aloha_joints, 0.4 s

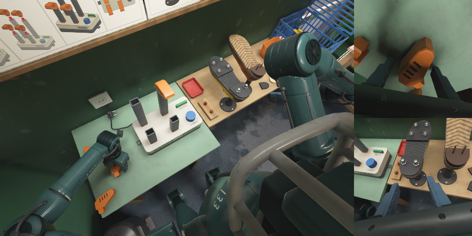R joints 127 -9 100 137 -88 -104 33, 329 -374 258, 68 34 -65, 44 -90 -1, 52. L joints 91 56 -113 105 -96 84 1, 398 316 25, -17 21 -96, -76 -65 -1, 71. Torso joints 367. Base. Camera 169 149 797, 37 -21 -90, -45 -89 2
[1.583, 0.974, -1.967, 1.838, -1.673, 1.464, 0.025, 0.65, 2.213, -0.164, 1.743, 2.394, -1.533, -1.823, 0.569, 0.47, 0.367, 0.000, 0.000, 0.000]

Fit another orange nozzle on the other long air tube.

[1.571, 0.974, -1.971, 1.834, -1.684, 1.451, 0.026, 0.65, 2.213, -0.164, 1.743, 2.394, -1.533, -1.823, 0.569, 0.47, 0.367, 0.000, 0.000, 0.000]
